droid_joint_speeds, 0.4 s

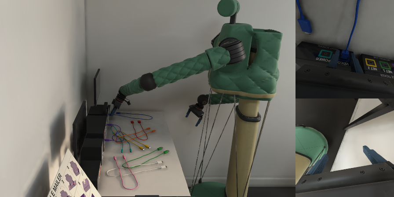R joints -48 9 -12 135 -17 -70 150, 246 -227 -5, 33 -15 -93, 68 -65 34, 110. L joints 68 7 -102 66 47 -64 86, 891 -116 44, 43 8 -90, -17 99 1, 33. Torso joints 871. Base. Camera 413 2043 889, 9 -95 -31, -99 -11 4

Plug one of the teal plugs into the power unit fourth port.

[0.00, 0.00, 0.00, 0.00, 0.00, 0.00, 0.00, 0.00, 0.05, 0.07, 0.03, 0.21, -0.01, -0.13, 0.07, 0.70, 0.000, 0.000, 0.000, 0.000]
